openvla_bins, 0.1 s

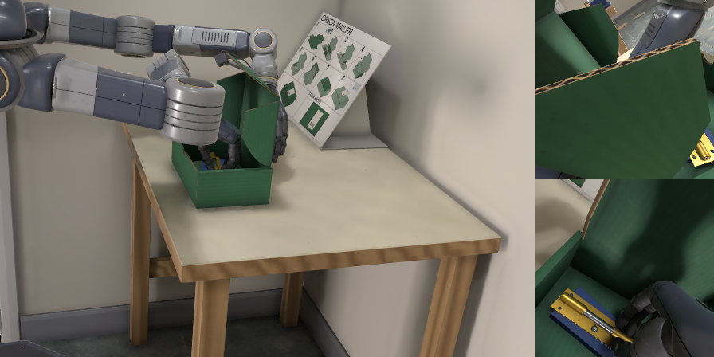R -105 -23 1424, -10 91 40, 97 1 23, 10, tips 15 33 124, 21 60 126, 4 56 124, -13 53 121, -27 55 110. L -30 -67 1493, -21 92 32, -33 -37 87, 96, tips 15 11 124, 21 -104 125, 4 -105 125, -13 -105 122, -28 -103 103. Base. Camera 1389, 9 -91 -40

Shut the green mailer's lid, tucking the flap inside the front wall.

128 128 128 128 128 128 20 128 125 128 128 130 128 128 128 128 128 128 128 128 128 128 128 128 128 128 128 128 255 128 128 128 128 128 128 128 128 128 128 128 128 128 128 128 128 128 128
